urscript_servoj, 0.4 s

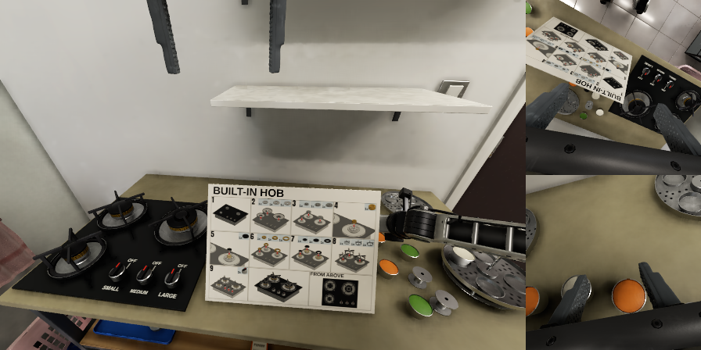R joints 68 73 -98 96 28 -36 -104, 529 -441 74, 69 -17 -70, -24 -97 1, 64. L joints 147 -2 -118 53 151 -106 49, 403 -5 535, 0 0 -100, 0 100 0, 110. Torso joints 466. Base. Camera 129 -13 542, 84 -12 -53, -14 -99 0
servoj([1.1945, 1.2656, -1.7151, 1.6743, 0.4879, -0.6331, -1.8161]) # right
rq_move(106) # right
servoj([2.5740, -0.0386, -2.0669, 0.9220, 2.6430, -1.8577, 0.8544]) # left
rq_move(0) # left
set_torso([0.466])
set_base([0.000, 0.000, 0.0000])

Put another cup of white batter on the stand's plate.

servoj([1.2609, 1.2358, -1.8134, 1.6088, 0.6772, -0.3785, -2.1627]) # right
